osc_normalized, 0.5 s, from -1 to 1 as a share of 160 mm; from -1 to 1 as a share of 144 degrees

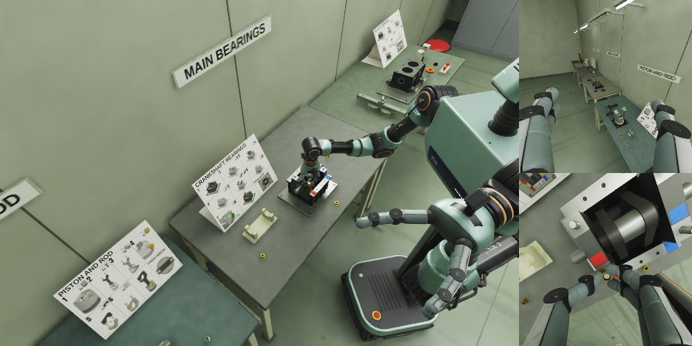R 462 -340 175, -1 0 -100, -98 -21 1, 4, tips 0 -12 145, 12 8 146, -12 9 146. L 556 350 878, 95 25 -17, 25 -97 -6, 126, tips 0 75 145, 12 -74 147, -12 -74 147. Base. Camera 755 508 1315, -5 -64 -77, -99 16 -7

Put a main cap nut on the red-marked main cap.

[-0.014, -0.016, -0.001, -0.001, -0.002, 0.114, 0.79, 0.000, -0.207, 0.104, 0.000, 0.131, 0.049, 0.000, 0.154, 0.059, 0.001, 0.004, -0.001, 0.000, 0.000, 0.000, -1.00, 0.000, 0.000, 0.000, 0.000, 0.000, 0.000, 0.000, 0.000, 0.000, 0.000, 0.000, 0.000]
